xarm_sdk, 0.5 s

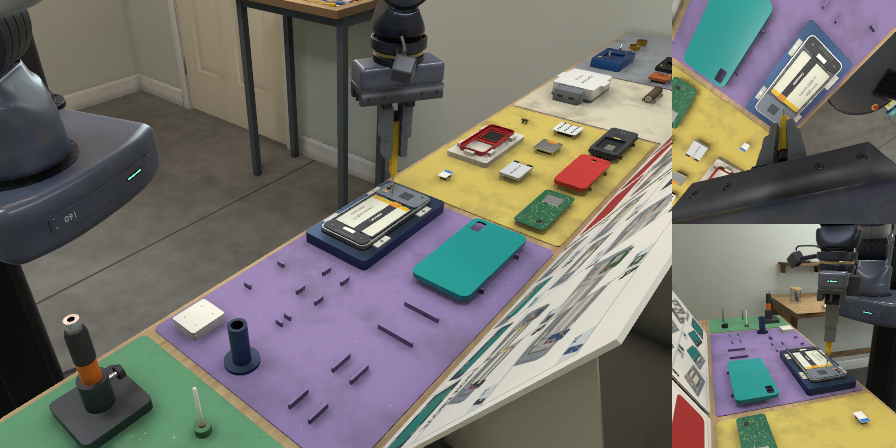R 508 236 101, 0 0 -100, -79 -62 0, 11. Base. Camera 713 -456 449, -33 77 -55, 92 38 -1
arm.set_servo_cartesian([507.7, 235.7, 100.7, -180.0, -0.4, -52.0])
arm.set_gripper_position(86)
base.move(0.0, 0.0, 0.0)

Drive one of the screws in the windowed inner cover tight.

arm.set_servo_cartesian([506.8, 233.6, 101.0, -180.1, -0.2, 7.6])
arm.set_gripper_position(1)
base.move(-0.1, -0.2, 0.0)
